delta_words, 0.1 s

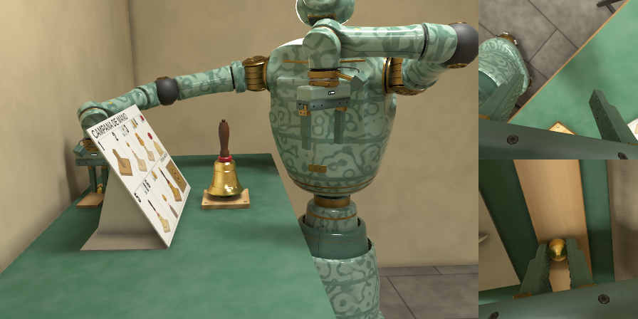R -419 390 1241, -1 100 1, -100 -1 -1, 21. L 178 200 943, 1 100 1, -86 1 -51, 80. Base. Camera 417, -1 24 97, 100 2 0

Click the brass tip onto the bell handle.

R right 1 up 23 close 21 L right 0 tipaway 0
